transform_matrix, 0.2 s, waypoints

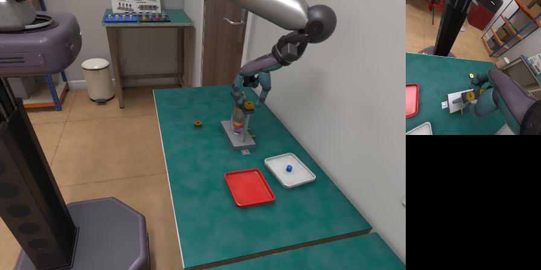R 587 -116 160, 1 -1 -100, -76 65 -1, 32, tips 14 23 124, 24 70 126, 6 71 126, -10 40 66, -22 39 60. Base. Camera 306 -677 485, 21 78 -59, 97 -23 5
matrix: -0.654 -0.757 0.006 0.587 -0.757 0.654 -0.014 -0.116 0.006 -0.014 -1.000 0.160; gripper: 0.032; thumb: 0.014 0.023 0.124; index: 0.024 0.070 0.126; middle: 0.006 0.071 0.126; ring: -0.010 0.040 0.066; little: -0.022 0.039 0.060
base: 0.000 0.000 0.000

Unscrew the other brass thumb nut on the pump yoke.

matrix: -0.984 -0.177 0.006 0.587 -0.177 0.984 -0.001 -0.117 -0.006 -0.003 -1.000 0.162; thumb: 0.015 0.023 0.124; middle: 0.007 0.070 0.126; little: -0.021 0.039 0.059
